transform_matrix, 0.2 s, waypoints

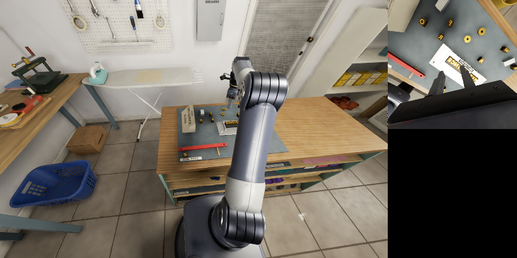R 606 -140 178, 0 0 -100, 82 -57 0, 38. Base. Head -6 49. Camera 19 144 655, 66 -7 -75, -11 -99 0
matrix: 0.565 0.825 -0.004 0.606 0.825 -0.565 -0.003 -0.140 -0.005 -0.002 -1.000 0.178; gripper: 0.038
base: 0.000 0.000 0.000
head: -0.111 0.849

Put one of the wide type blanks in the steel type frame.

matrix: 0.762 0.647 -0.002 0.638 0.647 -0.762 -0.002 -0.104 -0.003 0.000 -1.000 0.149
